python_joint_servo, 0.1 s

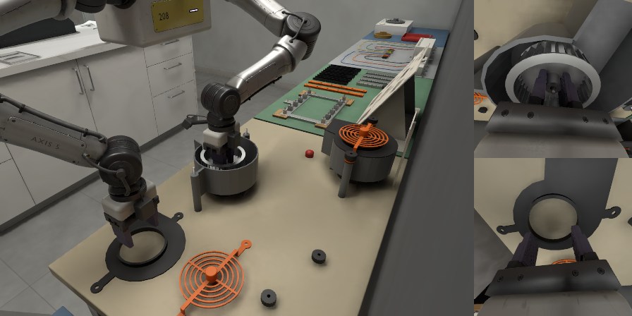R joints 46 80 -94 119 55 -54 51, 285 -420 61, -1 -1 -100, 1 100 -1, 60. L joints 67 -6 -110 94 -114 75 -74, 312 -139 85, 0 0 -100, 2 100 0, 24. Torso joints 500. Base. Camera 711 -693 535, -45 71 -54, 85 53 -1
right.servo_j([0.801, 1.400, -1.649, 2.075, 0.964, -0.946, 0.897])
right.gripper.move(0.060)
left.servo_j([1.171, -0.103, -1.925, 1.633, -1.997, 1.311, -1.297])
left.gripper.move(0.024)
torso.move(0.500)
base.move(0.000, 0.000, 0.000)

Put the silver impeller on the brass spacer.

left.servo_j([1.171, -0.103, -1.925, 1.633, -1.998, 1.310, -1.297])
left.gripper.move(0.039)
